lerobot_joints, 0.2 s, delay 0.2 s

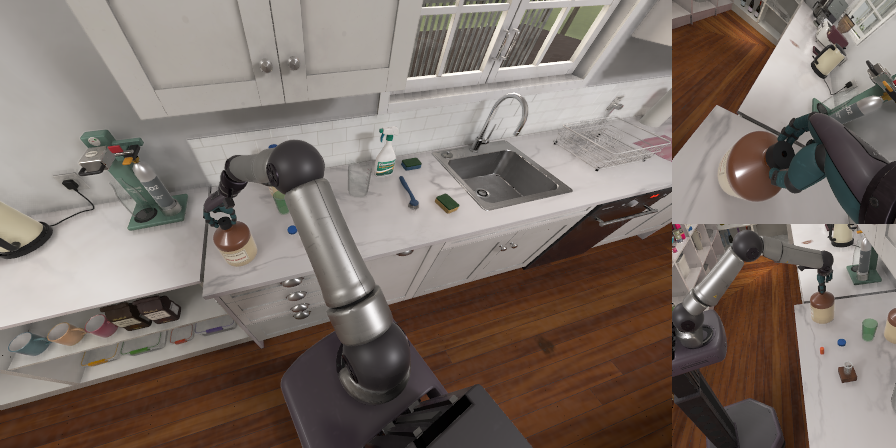R joints 1 54 13 65 30 46 -80, 681 168 195, 0 -1 -100, 40 92 -1, 41, tips 15 18 124, 24 74 125, 7 75 125, -10 40 66, -22 39 59. Torso joints 862. Base. Camera 11 114 834, 55 -33 -76, -51 -86 0
{"j1.pos": 1.1, "j2.pos": 54.4, "j3.pos": 13.0, "j4.pos": 65.2, "j5.pos": 29.7, "j6.pos": 46.1, "j7.pos": -79.8, "grip.pos": 43, "thumb_x.pos": 15.2, "thumb_y.pos": 18.1, "thumb_z.pos": 124.1, "index_x.pos": 23.9, "index_y.pos": 73.9, "index_z.pos": 125.1, "middle_x.pos": 6.5, "middle_y.pos": 74.9, "middle_z.pos": 124.8, "ring_x.pos": -9.6, "ring_y.pos": 40.2, "ring_z.pos": 66.2, "little_x.pos": -21.7, "little_y.pos": 39.4, "little_z.pos": 59.4, "t1.pos": 861.8, "forward.pos": 0.0, "left.pos": 0.0, "turn_left.pos": 0.0}

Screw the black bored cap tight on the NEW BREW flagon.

{"j1.pos": -8.1, "j2.pos": 47.4, "j3.pos": 2.4, "j4.pos": 78.0, "j5.pos": 34.0, "j6.pos": 24.9, "j7.pos": -54.3, "grip.pos": 41, "thumb_x.pos": 15.0, "thumb_y.pos": 16.1, "thumb_z.pos": 124.0, "index_x.pos": 24.0, "index_y.pos": 72.9, "index_z.pos": 125.1, "middle_x.pos": 6.5, "middle_y.pos": 68.3, "middle_z.pos": 124.8, "ring_x.pos": -9.6, "ring_y.pos": 40.1, "ring_z.pos": 65.9, "little_x.pos": -21.5, "little_y.pos": 39.4, "little_z.pos": 59.1, "t1.pos": 861.8, "forward.pos": 0.0, "left.pos": 0.0, "turn_left.pos": 0.0}
